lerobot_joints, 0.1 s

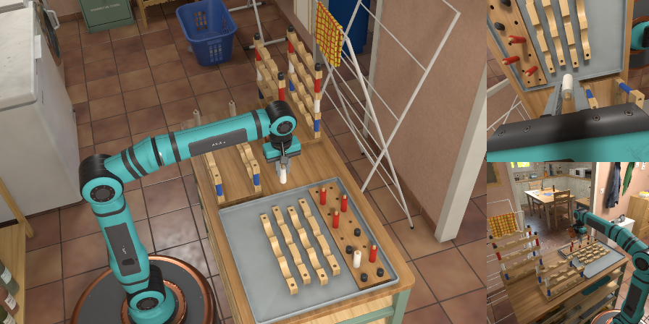R joints -18 -4 92 0 91 -91, 586 169 1073, 1 0 -100, -95 -32 0, 21. Base. Camera 610 -987 2300, -9 70 -71, 100 4 -8
{"j1.pos": -17.9, "j2.pos": -4.2, "j3.pos": 92.4, "j4.pos": -0.3, "j5.pos": 91.4, "j6.pos": -90.7, "grip.pos": 19, "forward.pos": 0.0, "left.pos": 0.0, "turn_left.pos": 0.0}

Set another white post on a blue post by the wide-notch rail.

{"j1.pos": -23.9, "j2.pos": -6.6, "j3.pos": 93.5, "j4.pos": 0.1, "j5.pos": 92.9, "j6.pos": -84.8, "grip.pos": 0, "forward.pos": 0.0, "left.pos": 0.0, "turn_left.pos": 0.0}
